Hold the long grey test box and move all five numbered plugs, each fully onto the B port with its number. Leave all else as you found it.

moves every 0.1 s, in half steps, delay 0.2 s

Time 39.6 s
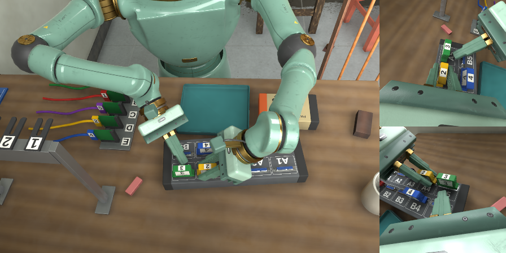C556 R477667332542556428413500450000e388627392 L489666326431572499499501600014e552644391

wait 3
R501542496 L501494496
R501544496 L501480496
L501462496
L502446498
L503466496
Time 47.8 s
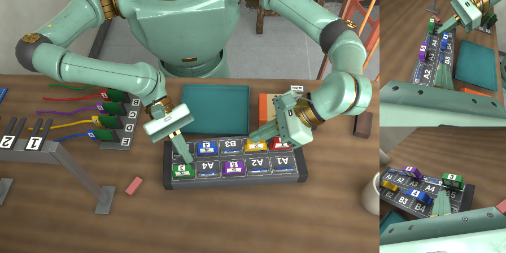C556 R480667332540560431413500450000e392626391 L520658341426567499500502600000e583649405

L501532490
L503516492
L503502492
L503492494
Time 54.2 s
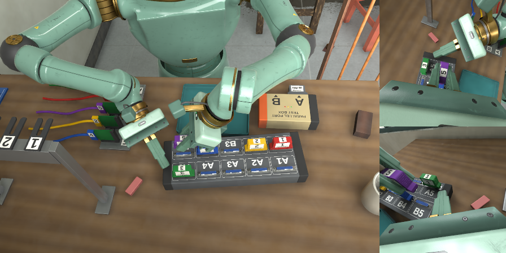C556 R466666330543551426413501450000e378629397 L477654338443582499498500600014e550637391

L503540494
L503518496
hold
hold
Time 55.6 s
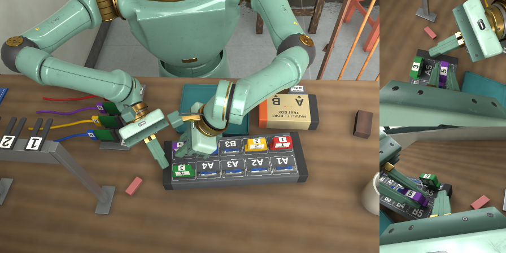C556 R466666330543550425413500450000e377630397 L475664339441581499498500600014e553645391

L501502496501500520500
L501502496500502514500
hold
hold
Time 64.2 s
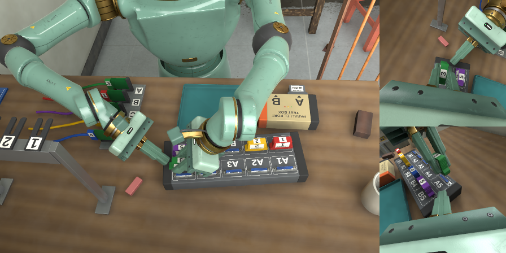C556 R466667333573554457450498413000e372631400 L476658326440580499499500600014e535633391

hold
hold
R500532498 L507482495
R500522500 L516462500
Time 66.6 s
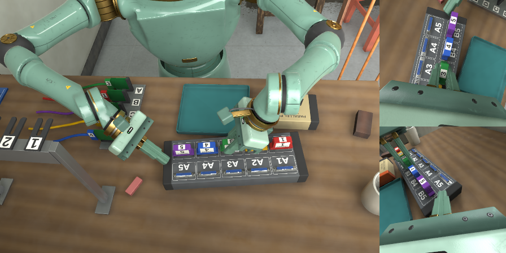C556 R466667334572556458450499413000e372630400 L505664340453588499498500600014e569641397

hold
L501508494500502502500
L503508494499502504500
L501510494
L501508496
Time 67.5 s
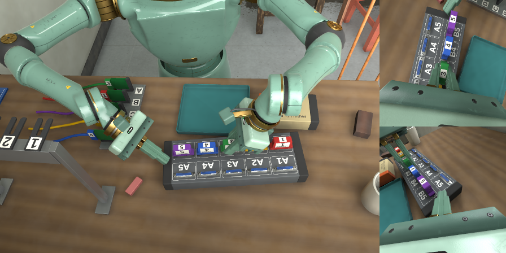C556 R466667334572556458450499413000e372630400 L505665340452588499499500600014e570642397

L501516494
L501522494
L501532494
L501542494
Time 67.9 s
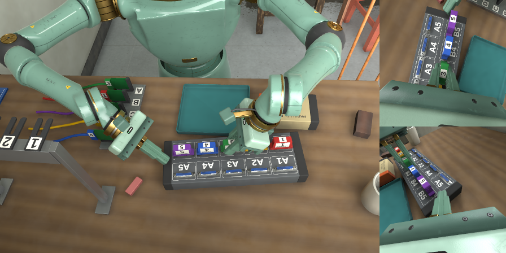C556 R466667334572556458450499413000e372630400 L505665340452588499499500600014e570642397

L501542494
hold
hold
L501534494
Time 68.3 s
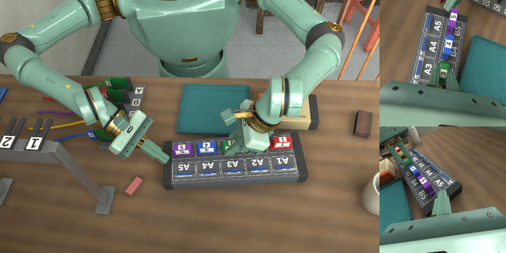C556 R466667334572556458450499413000e373630400 L505667340451587498499501600015e571643397

L501532494
L501522494
L501512496
L501506496
L501502496
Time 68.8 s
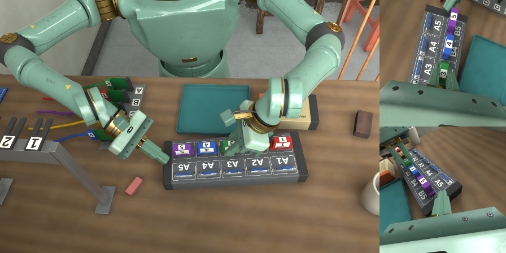C556 R466667334572556458450499413000e372630400 L505667340451587499499500600014e571643397

L503500496
hold
hold
R500502500 L501502496
R495486503 L501504496
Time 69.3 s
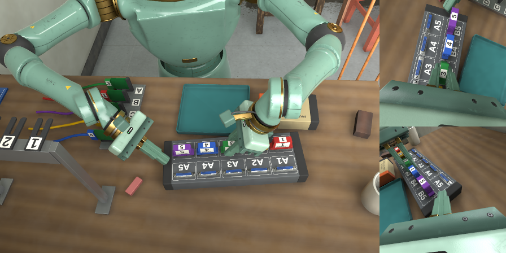C556 R466667334572556458450499413000e372630400 L505667340452587499499500600014e571643397

R484468524
R473462549
R470462566e443474556 L497506490500504500500
R477462575 L491506480500508500500
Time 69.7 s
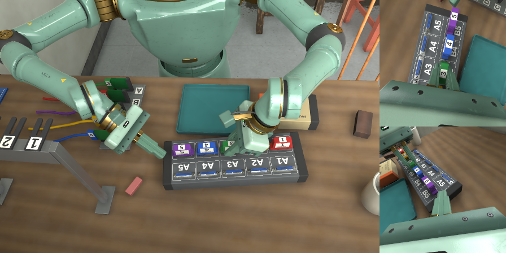C556 R463661339571557459450500413000e368627404 L505667340452588499499500600014e570643397

R491460579 L484506469500512500500
R505464579 L479506461498514500500
R512468572 L476506454498516500500
R510476558 L478506456498516500500
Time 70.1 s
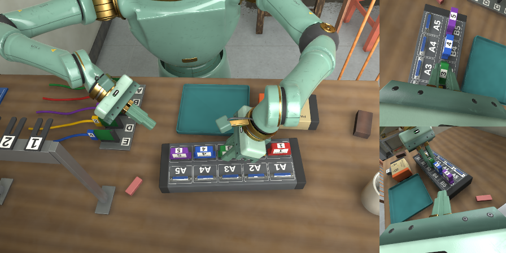C556 R460652356571557459450499413000e360621413 L503667335452587503506499600014e562639394

R508488531 L479506463500514500500
L484506469498512500500
R504504499
R502504498 L499506494498502500528
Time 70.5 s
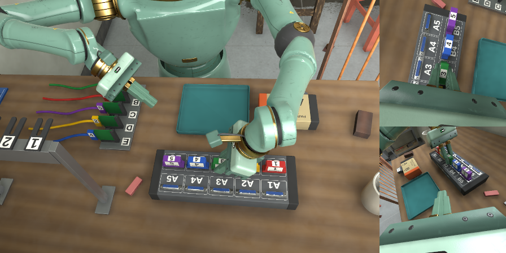C556 R461648364571557459450500413000e359619416 L499667328452587508516500599014e546634391

hold
hold
hold
hold
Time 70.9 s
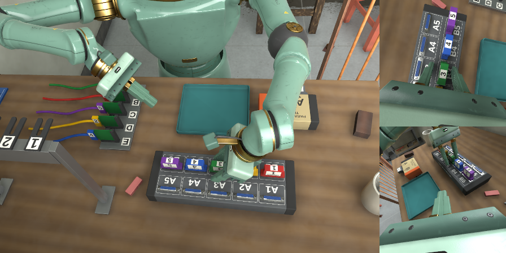C556 R461648364571557459450500413000e359619416 L498667328452588508517501599042e545634391

L503504496
R502504498
L503498496
L502490498
L502468498
R503502496500500500530 L502448500
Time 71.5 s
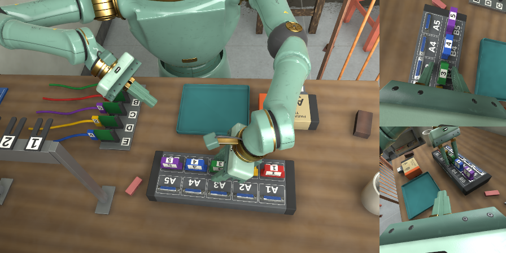C556 R461648364571557459450500413000e359619416 L498666328452588508517500599042e545633391

L506440513
R504504499500500502540 L514444528502500500508
R504504499500500502520 L527450552
R504502499500500500514 L534454576502500500513
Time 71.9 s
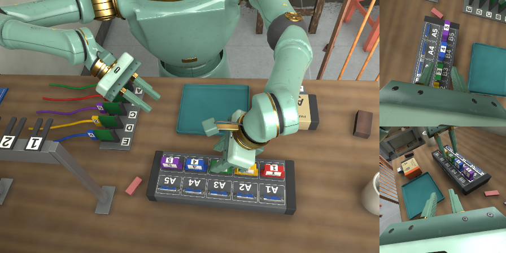C556 R461648364571557459450500413047e359619416 L499654331452588508517500599047e548627392

R502502498 L536462584e596508524
L532470573
L520484545
L510496518502502500500
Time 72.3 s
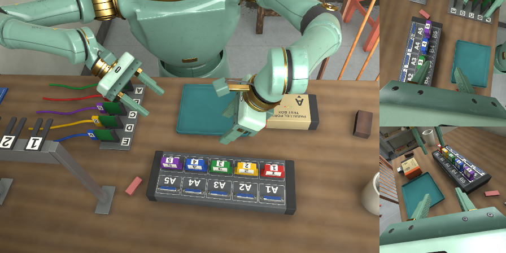C556 R461648364571557459450500413061e359619416 L505646345453588507516500599060e564628396

hold
hold
hold
L502504498500500500500
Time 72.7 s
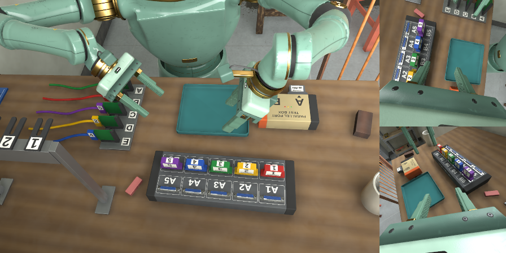C556 R461648364571557459450500413061e359619416 L506645349453588508517500599060e570628398

hold
hold
hold
hold
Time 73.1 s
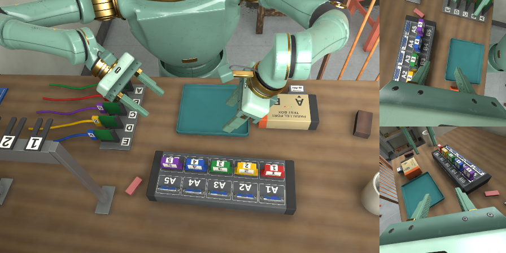C556 R461648364571557459450500413061e359619416 L506645349453588508517500599060e570628398

hold
hold
hold
hold
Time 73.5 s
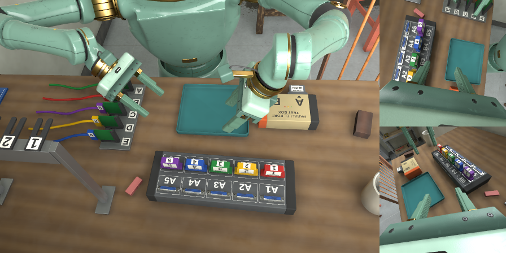C556 R461648364571557459450500413061e359619416 L506645349453588508517500599060e570628398

done
